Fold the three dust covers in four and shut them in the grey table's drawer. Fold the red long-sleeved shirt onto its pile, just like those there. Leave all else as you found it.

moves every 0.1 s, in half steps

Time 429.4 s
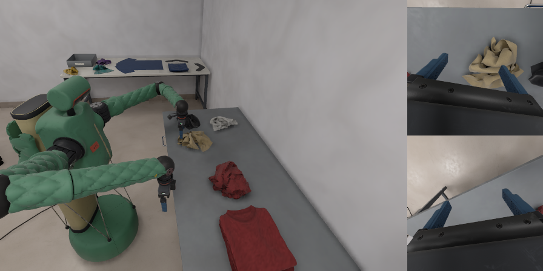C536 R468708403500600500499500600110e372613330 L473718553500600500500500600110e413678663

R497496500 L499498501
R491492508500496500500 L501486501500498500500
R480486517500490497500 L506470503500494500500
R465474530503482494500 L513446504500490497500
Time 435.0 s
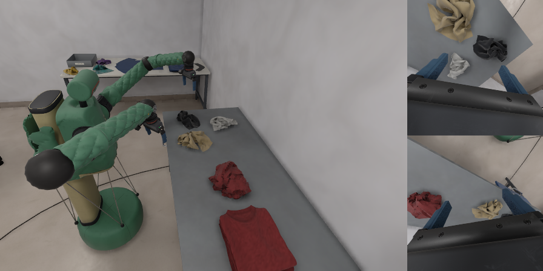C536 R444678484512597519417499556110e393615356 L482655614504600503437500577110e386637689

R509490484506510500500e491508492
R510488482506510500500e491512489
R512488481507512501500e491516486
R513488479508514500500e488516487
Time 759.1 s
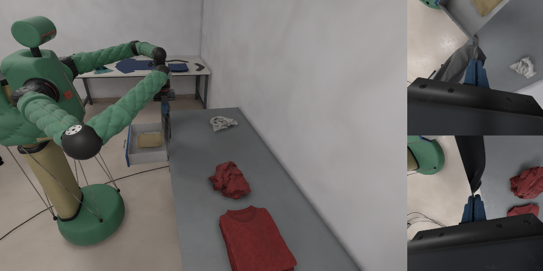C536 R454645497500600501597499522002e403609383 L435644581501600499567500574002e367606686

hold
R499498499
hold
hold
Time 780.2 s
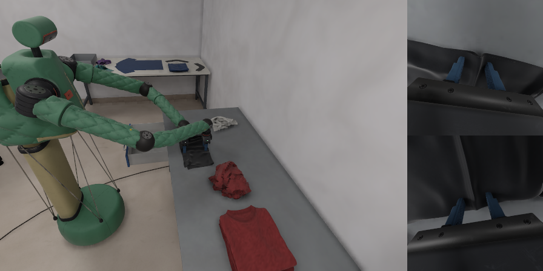C536 R517754559500600500478500597037e426675473 L477755549500600500478500598037e390672638

hold
hold
L499502501
R497502500500500500490 L499502501500500500491
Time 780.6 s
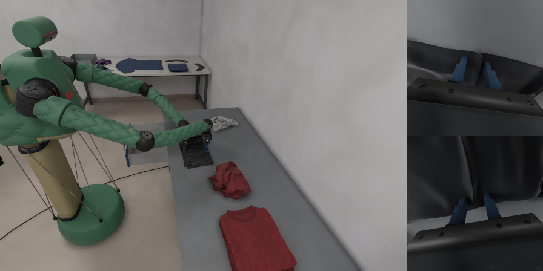C536 R517754559500600500478500597028e426675473 L477755549500600500478500598027e390672638

hold
hold
hold
R497502500500500500490 L496502502500500500490
R497502500500500500490
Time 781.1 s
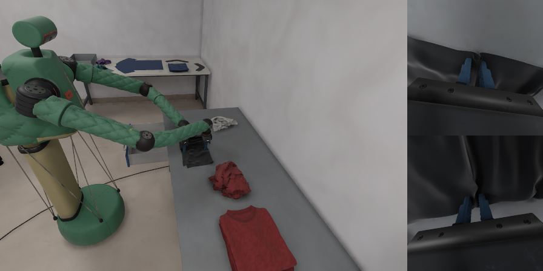C536 R517754559500600500478500597017e426675473 L477755549500600500478500598018e390672638

hold
hold
R497502500501502499492 L499502501500500500491
hold
R497502500500500500500
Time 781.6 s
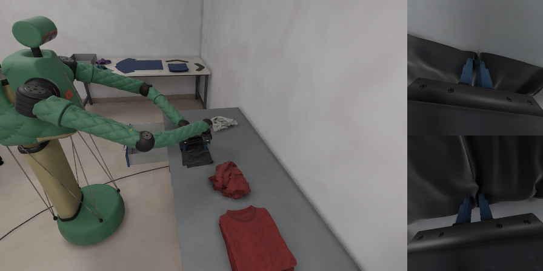C536 R517754559500600500478500598012e426675472 L477754549500600500478500598012e390672638

R497502500
hold
L496504502500500500507
R497502500500500500495 L496504502500500500490
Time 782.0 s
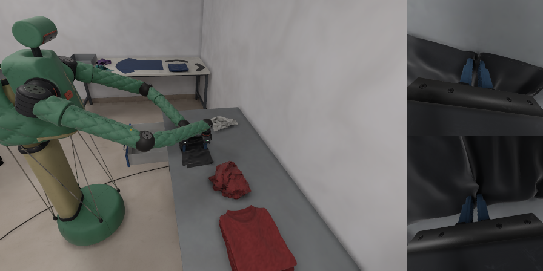C536 R517754559500600500478500598010e426675473 L477754549500600500478500598013e390672638

R497502500500500500495
hold
L497504503501500501495
L497506500501500501495
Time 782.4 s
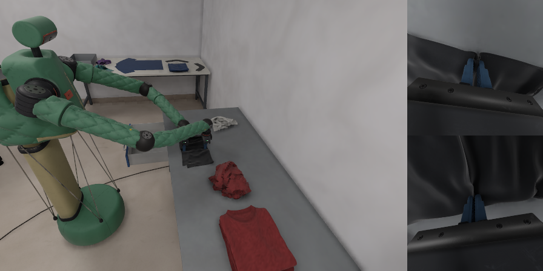C536 R517754559500600500478500597003e426675473 L477754549500600499478501598010e390672639

L497506500501500499495
L496506502501500499500
hold
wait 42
R497498500 L497502500
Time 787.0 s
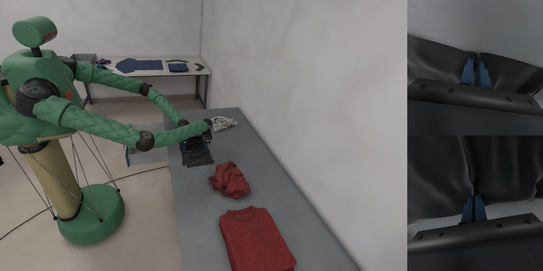C536 R517754559500600500478500597003e426675473 L477754549501600500478500598010e390672639

R497492500 L497494500
R497480500 L497484500
R499466499 L496472502
R496458499 L496464502
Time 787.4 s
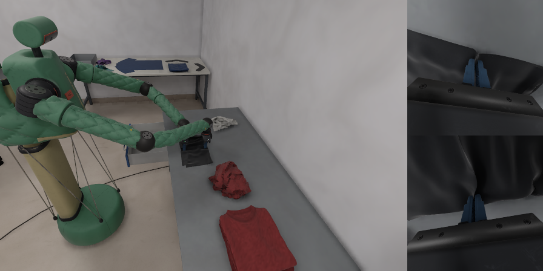C536 R517752559500600500478500598003e426674471 L477752549500600500478500598004e390671639

R496458499 L496460502
R497462500e507482522 L497462500e511486491
R497470503 L499470499
R499480501 L500480500499500501490
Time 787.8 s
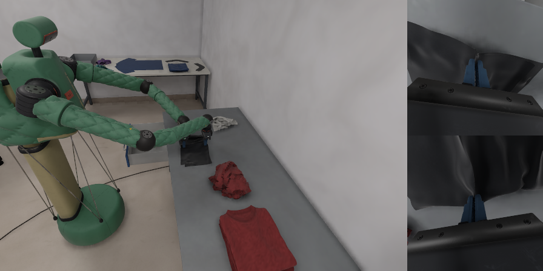C536 R517744559500600500478500597003e427671469 L477745550501600500478500598004e391667641

L497490500
R497496500 L497496500500500500500
hold
hold
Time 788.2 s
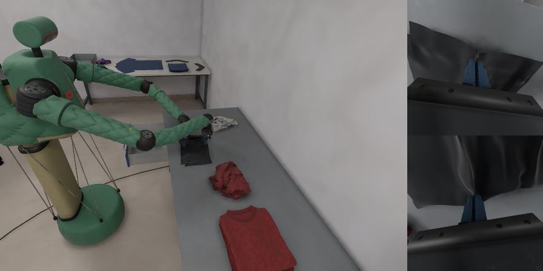C536 R517744559500600500478500598003e427670469 L477744549500600500478500598004e391667641

hold
hold
R497480500 L497480503
R497462500 L499462501
R499438501 L499438501
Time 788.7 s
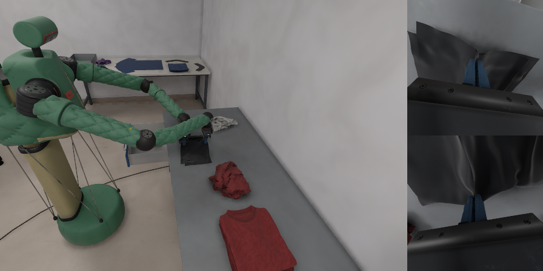C536 R517739559500600500478500598003e428669468 L477739550500600500478500598004e391665642

R497424500 L496426499
R497414500 L497416500e513464498
R497418500 L497416500e513462498
R497416503 L499416501e511466497
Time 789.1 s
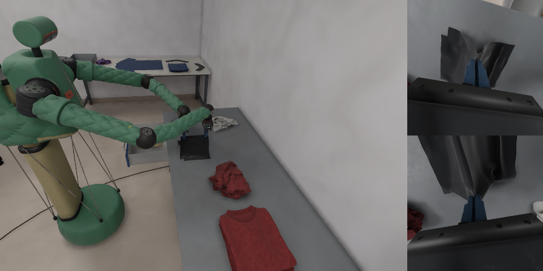C536 R517723558500600500478500597003e430663465 L477723549500600500478500598004e393658644

R499416501 L497416503e511468497
R499416501 L496418502
R497418500e512460519 L497418500
R496420504 L497420503
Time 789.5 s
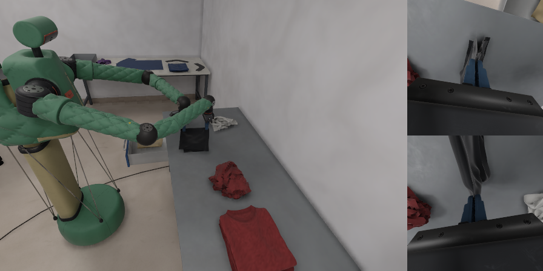C536 R517709559500600500478500597003e432656463 L476709550500600500478500598004e394650646

R493424510 L493424510
R486438525 L486438522
R481452536 L484452536
R476466554 L476468554e484488536
